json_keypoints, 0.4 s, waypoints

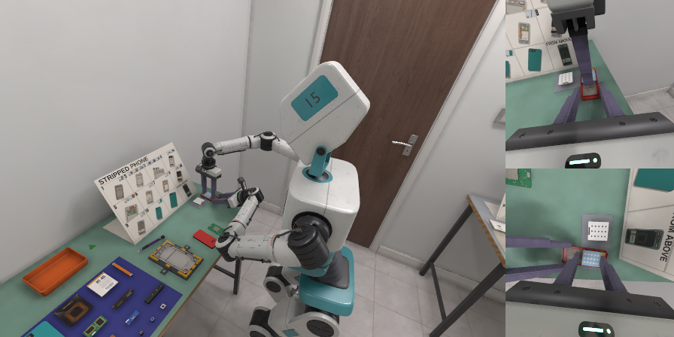R 580 -181 28, 0 0 -100, 97 -22 0, 50. L 520 -168 21, 84 -19 -50, -22 -98 0, 47. Base. Camera 89 710 807, 24 -82 -51, -94 -33 9
{"right": {"points": [580.0, -181.5, 148.4, 545.4, -173.4, 28.6, 613.7, -189.0, 28.3]}, "left": {"points": [419.0, -145.2, 80.6, 512.8, -201.1, 20.6, 527.7, -135.4, 20.5]}, "base": [0.0, 0.0, 0.000]}

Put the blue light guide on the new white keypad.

{"right": {"points": [581.6, -181.8, 143.0, 547.5, -173.9, 23.0, 615.8, -189.4, 23.0]}, "left": {"points": [418.9, -144.9, 80.3, 513.4, -198.5, 20.5, 527.2, -137.6, 20.4]}}
